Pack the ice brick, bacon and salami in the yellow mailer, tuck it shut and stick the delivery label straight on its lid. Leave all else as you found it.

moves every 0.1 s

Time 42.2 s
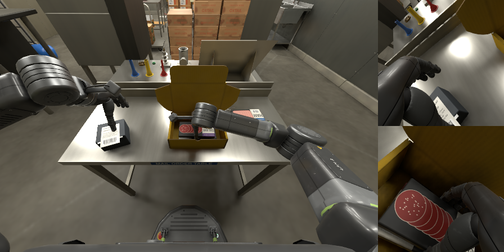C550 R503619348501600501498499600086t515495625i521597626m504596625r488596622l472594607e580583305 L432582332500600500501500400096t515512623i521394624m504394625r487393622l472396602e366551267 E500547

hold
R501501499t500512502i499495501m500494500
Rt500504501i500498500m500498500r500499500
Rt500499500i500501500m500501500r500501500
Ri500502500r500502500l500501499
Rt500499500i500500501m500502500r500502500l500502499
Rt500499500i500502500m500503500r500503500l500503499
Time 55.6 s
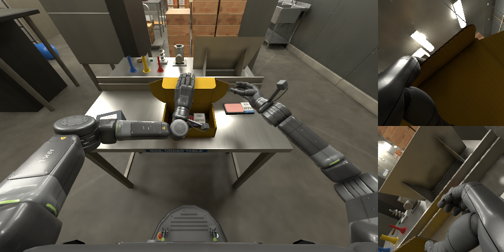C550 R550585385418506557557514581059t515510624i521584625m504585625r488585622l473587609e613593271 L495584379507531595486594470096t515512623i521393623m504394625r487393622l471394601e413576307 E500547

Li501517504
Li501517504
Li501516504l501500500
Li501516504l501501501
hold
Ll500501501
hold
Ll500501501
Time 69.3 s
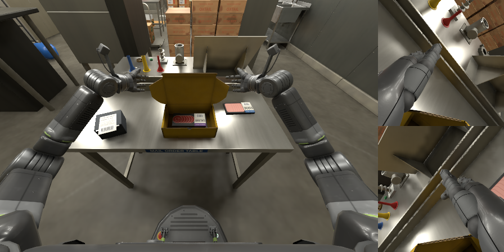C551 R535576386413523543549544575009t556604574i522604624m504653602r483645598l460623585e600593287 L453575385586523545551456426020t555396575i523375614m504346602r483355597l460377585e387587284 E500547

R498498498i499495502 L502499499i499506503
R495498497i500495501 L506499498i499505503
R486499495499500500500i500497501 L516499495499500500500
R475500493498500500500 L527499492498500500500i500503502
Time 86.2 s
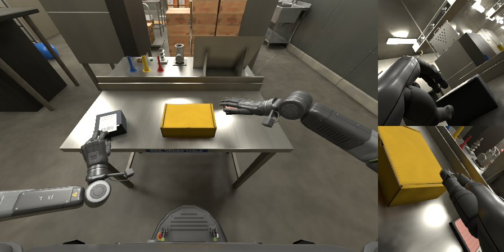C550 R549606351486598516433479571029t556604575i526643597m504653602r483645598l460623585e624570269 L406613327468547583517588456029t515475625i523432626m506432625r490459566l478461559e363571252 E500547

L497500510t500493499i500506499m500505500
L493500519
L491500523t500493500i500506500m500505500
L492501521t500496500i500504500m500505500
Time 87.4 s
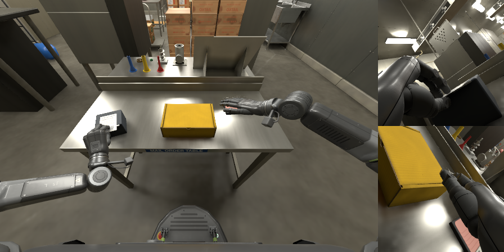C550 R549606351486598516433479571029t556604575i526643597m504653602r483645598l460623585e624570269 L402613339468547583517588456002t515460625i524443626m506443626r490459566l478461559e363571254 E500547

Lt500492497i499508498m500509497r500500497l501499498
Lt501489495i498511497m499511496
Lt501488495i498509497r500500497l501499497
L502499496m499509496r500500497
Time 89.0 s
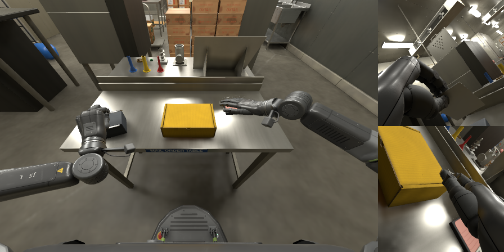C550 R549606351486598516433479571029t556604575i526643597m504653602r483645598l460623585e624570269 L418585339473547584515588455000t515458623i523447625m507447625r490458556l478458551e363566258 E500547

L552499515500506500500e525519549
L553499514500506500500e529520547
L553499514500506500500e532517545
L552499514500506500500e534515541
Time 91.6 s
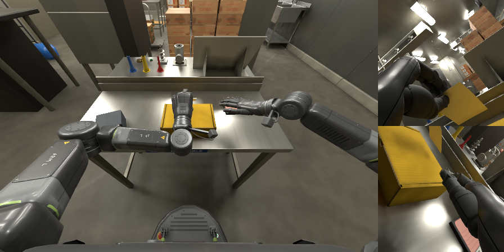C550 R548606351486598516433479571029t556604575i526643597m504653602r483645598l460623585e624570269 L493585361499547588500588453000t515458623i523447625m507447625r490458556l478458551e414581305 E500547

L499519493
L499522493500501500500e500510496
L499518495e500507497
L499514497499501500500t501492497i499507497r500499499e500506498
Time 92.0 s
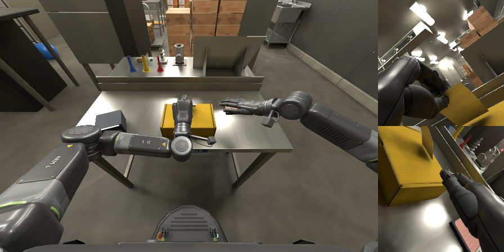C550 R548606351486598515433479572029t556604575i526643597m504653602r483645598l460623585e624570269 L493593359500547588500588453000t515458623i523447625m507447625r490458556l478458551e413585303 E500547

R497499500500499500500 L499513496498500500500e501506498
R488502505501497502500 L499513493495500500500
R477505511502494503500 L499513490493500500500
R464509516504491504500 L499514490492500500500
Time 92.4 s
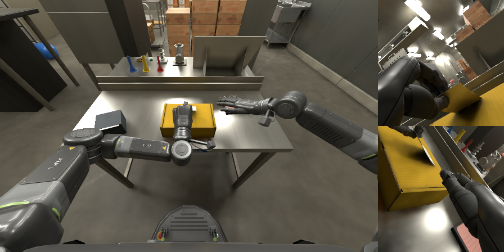C550 R544607353483597516431477568029t556604575i526643597m504653602r483645598l460623585e621573272 L493599356500552585500585448000t515458623i523447625m507447625r490457556l478458551e413587302 E500547

R456511521505489506500 L499515492492500499500
R452513523505488507500 L499514494493500499500
R452514524505488506500 L499512495494500500500
R453513523505488506500 L499509496495500500500e501500500
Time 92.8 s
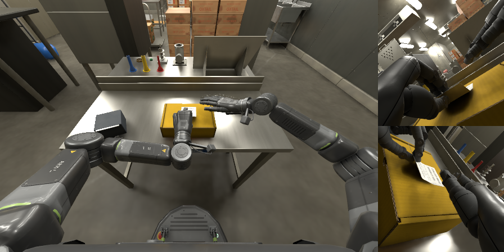C551 R525613362472594518423466554029t556604575i526643597m504653602r483645598l460623585e609582284 L493605354500561579500579439000t515458623i523447625m507447625r490457556l478458551e413590301 E500547

R453512523505488506500 L499507497495500500500
R456514521505489506500 L499504498
R463516517505491505500 L499501498
R477521510503494503500
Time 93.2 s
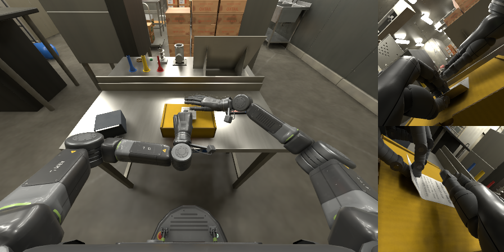C551 R507619371461590518419457539029t556604575i526643597m504653602r483645598l460623585e593590294 L493608353500564577500577436000t516458623i523447625m507447625r490457556l478458551e414590301 E500547

R490524504
R498522500
R500516499
R500509499501500500500e499502499
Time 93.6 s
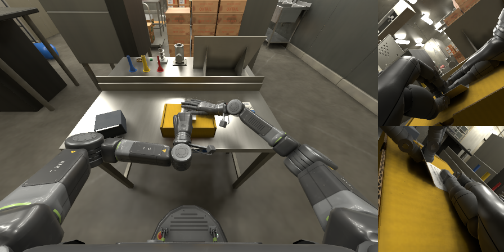C551 R504627372459589519419455537031t556604574i526645595m504655600r483645598l460623585e588595294 L493608353500564577500577436000t515459623i523447625m507447625r490457556l478458551e414590301 E500547

hold
hold
R500506498m501498503
Ri501498503
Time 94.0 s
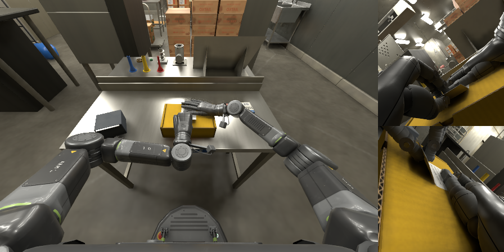C550 R504627373458589519419454537030t556604574i526645595m504655600r483645598l460623585e589595294 L493608353500564577500577436000t515459623i523447625m507447625r490457556l478458551e414590301 E500547

Ri501497503m501497504 Lt500495499i499503499m499503499
Ri501498502m501497503 Lt501500500i500501500m500501500
Ri500499501m500497504 Lt500501500i500499500m500499500
Ri500497503m500497503 Lt500502500i500498500m500498500
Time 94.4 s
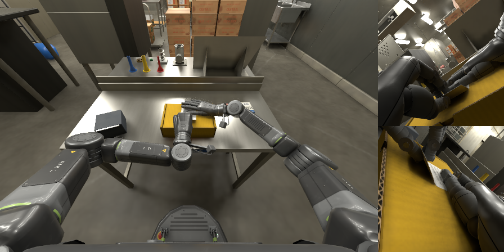C550 R504627373458589519419454537030t556604574i527645595m504655600r483645598l460623585e589595294 L493608353500564577500577436000t516460624i523447625m506447626r490457556l478458551e414590301 E500547

Lt500502500i500497500m500497500
Ri500497504m500498502 Lt500503500i500497500m500497500
Rt499499502i500497504m500497504 Lt500510500i500491500m500491500r500502504l501502502
Rm500496504 Lt499515500i500489500m500489500l500501503
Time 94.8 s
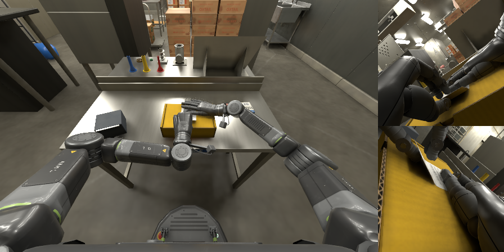C550 R504627373458589519419454537030t556604574i527644596m504655601r483645598l460623585e589595294 L493608353500564577500577436006t516464624i523442625m506442625r490457556l478458551e414590301 E500547

Ri500497503 Lt499516500r500502507l501502506
R500507498499500498500 Lt499516500l500501504
Ri500497503m500496504 Lt499516501i500498500r500500503
Rm500496505 Lt499516501r500500502l500500502
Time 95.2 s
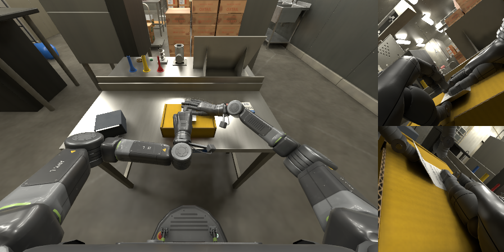C550 R504627373457588519420453536030t556604575i527644596m505654601r483645598l460623585e589595294 L493607354500564577501577436021t516470622i523433625m506433625r490459563l478460557e414590301 E500547

Ri499496504 Lt498516502r500500502
Rm500495506 Lt498516502
Rm500496505 Lt498517503r500500502l501500501
Ri499496504 Lt498517503
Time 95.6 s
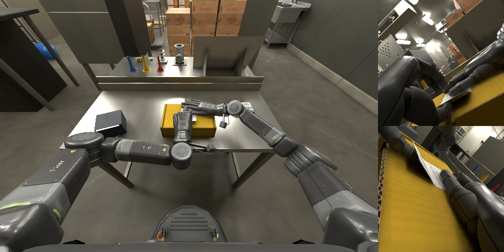C550 R504627373457588519420453536030t555604575i527643596m505654602r483645598l460623585e589595294 L493607354500564577501577436024t516472622i523433625m506433625r490459565l478460558e414589301 E500547

Rt500500501i499496505m499496505 Lt498517503
Rm499496504 L500503498t498518503l500501501
Rm499495505 L500502498t498518502
Rt500499500 Lt498518502
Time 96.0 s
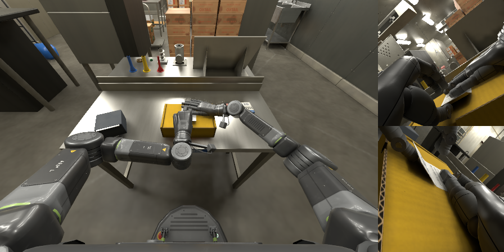C550 R504627373457588519420453536030t556604575i526643597m504654602r483645598l460623585e589595294 L493606354500563577501577437025t515473624i523433625m506433625r490459566l479461559e414589302 E500547

Rt500500501 L499502498t498518501
Rm500496505 L499502496
Rt499500501i499496504 L499503494
Rt500500501 L499504491
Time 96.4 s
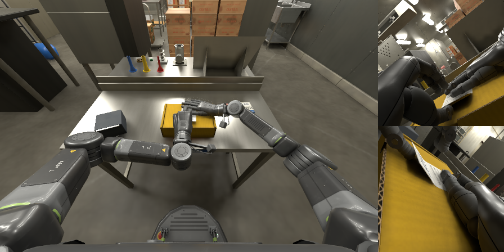C550 R504627373457588519420453536029t555604575i527643597m504654602r483645598l460623585e589595294 L493605353500563577501577437028t515476624i523433625m506433625r490459566l479461560e413589301 E500547

Rt501500500m500497503 L499504489
L500504487t499515501
L500503484
Rm501495504 L500502479t499514501e503504499
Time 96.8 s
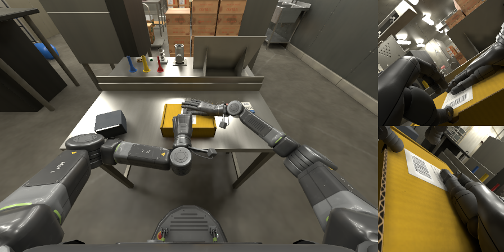C550 R504627373457588519420453537030t556604574i526644597m504654601r483645598l460623585e589595294 L493605348500564577501577436029t515477624i523433625m506433625r490459566l479461560e414591301 E500547

R501500498m501495505 L499499474t499513501
R501489497t501499501 L499495471t500505501e504513493
R501482486m501494506 L495490474t501489500e499518488
R502483468 L485487480t501486499e488515484
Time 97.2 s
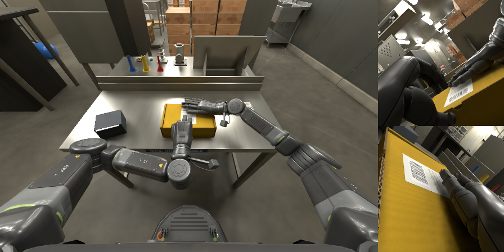C551 R504623370459589519419455537026t557603575i526640600m505649606r483645598l460623585e591593293 L493604336500564576500576436037t514485626i523433625m506433625r490459566l479461560e415595297 E500547

R502495462t499501500i501503498m500503497 L473485488e474511479
R501508472i501504496 L462483494501500500500e462504476
R500517485t500500499 L456485503502500500500e454492478
R499518495t499501500m499502498 L453488514503500500500t500499500e449480480
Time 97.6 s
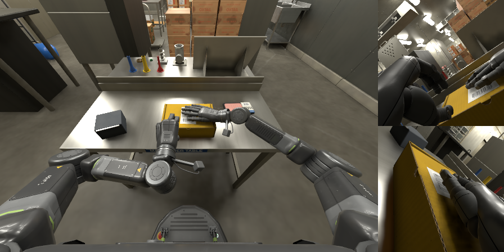C550 R505625359459589519419455537028t556604575i527642599m505652603r483645598l460623585e598594288 L479598334500564577500577436027t515475625i523433625m506433625r490459566l479461560e400597289 E500547

R499512499i500499500 L453492522503499500500e450473478
Ri500501498r500498502 L454493524504499500500e454472475
R500500499 L455493524504500500500e458472473
R500487499r500498502l501499500 L454494525503500500500e462472472
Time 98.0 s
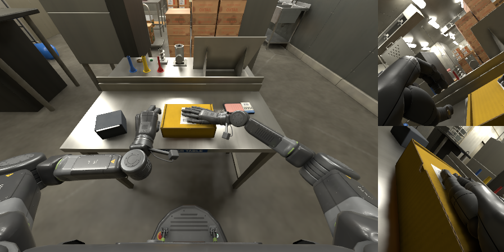C550 R505627359458589519419453537029t555604574i526643597m504654601r482645597l460623585e598595287 L460595344500560580500580440026t515474625i523433625m506433625r490459566l479461560e381586279 E500547

R504474499498501498500i501501498r500499500 L455493525503500500500e468473473
R512465498499503497500i501500499 L455493524504499500500e473475473
R526468494498507496500r500501499l500501500 L456493523504499500500
R540476490496511494500i500501499 L458492522503500500500
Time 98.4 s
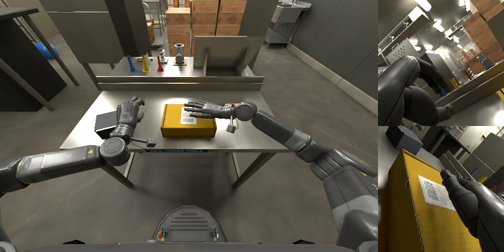C550 R511616358462591519419458541028t555604574i527640601m504653602r482644597l461623585e605587287 L441592354499556583501583444026t515474625i523433625m506433625r490459566l479461560e370575267 E500547

R550483488494513493500i500501499 L464494519503500500500
R553486488494514493500i500501498l499500500 L472495514
R553486488494514493500i500503497l500499500 L483497509
R552487488494514493500 L492497504501500500500
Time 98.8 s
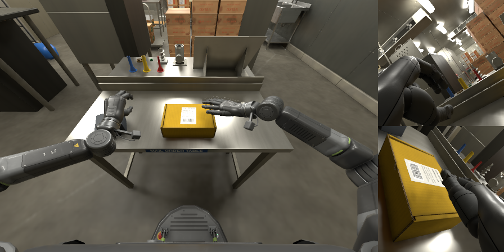C550 R532610354475595518426469560028t555604574i526640601m504653602r482645598l460623585e617578277 L428590361499554584501584446026t515474625i523433625m506433625r490459566l479461560e366571261 E500547

R546488490495513493500l500500499
R535491492496510495500l500501499
R522494495497506496500i500501499
R510497497
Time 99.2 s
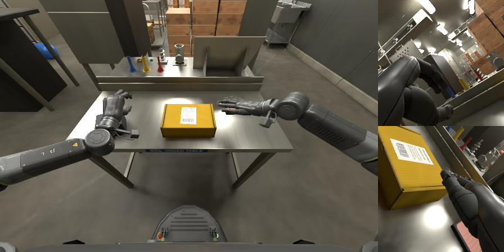C550 R547606351485598515434479572029t555604574i527643598m504653602r482645598l460623584e624572270 L428590361499553585501585447026t515474625i523433625m506433625r490459566l479461560e365571261 E500547

Ri500501498
hold
R499499500
Ri500500499
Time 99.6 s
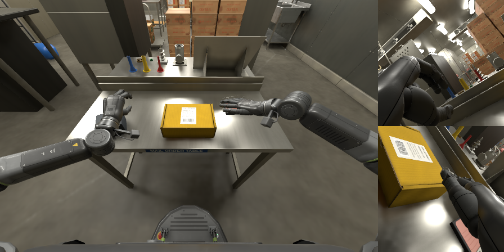C550 R548606350486598515434479572028t555604574i526641600m504653602r482645598l460623585e624571269 L428590361499553585501585447026t515474625i523433625m506433625r490459566l479461560e366571261 E500547

hold
Ri500501499 L501499499
R500500500i500501499 L502499500
hold
Ri500502498
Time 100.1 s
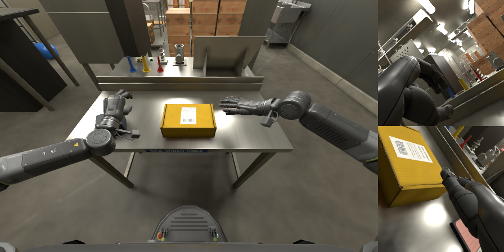C550 R548606351486598515434479572028t555604574i526641601m504653602r482645598l460623585e624572270 L429590361499553585501585447026t515474625i523433625m506433625r490459566l479461560e366571261 E500547

R500499500
Ri500502498
Ri500501498
hold
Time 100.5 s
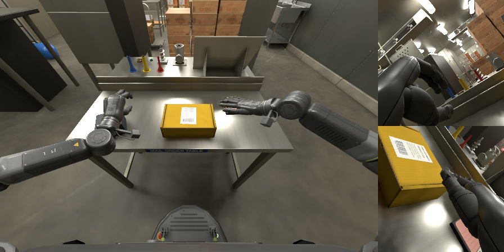C550 R548606351486598515434479572029t555604574i526642599m504653602r482645598l460623585e624572270 L428590361499553585501585447026t515474625i523433625m506433625r490459566l479461560e366571261 E500547

hold
Ri500501499
Ri500501499
hold
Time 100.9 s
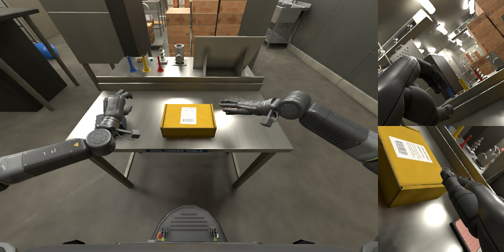C550 R548606351486598515434479572028t555604574i526641600m504653602r482645598l460623585e624572270 L428590361499553585501585447026t515474625i523433625m506433625r490459566l479461560e366571261 E500547

Ri500501498
Ri501502497
hold
hold
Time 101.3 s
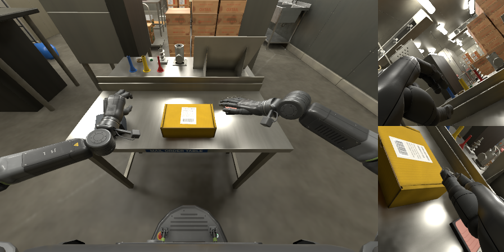C550 R548606351486598515434479572029t555604574i527643597m504653602r482645598l460623585e624572270 L428590361499553585501585447026t515474625i523433625m506433625r490459566l479461560e366571261 E500547

hold
hold
hold
hold
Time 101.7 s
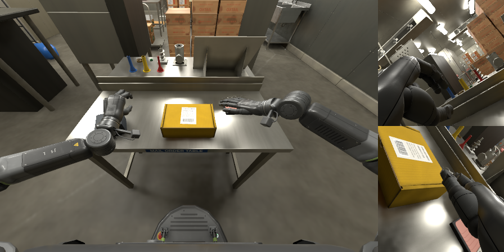C550 R548606351486598515434479572029t555604574i527643597m504653602r482645598l460623585e624572270 L428590361499553585501585447026t515474625i523433625m506433625r490459566l479461560e366571261 E500547

done
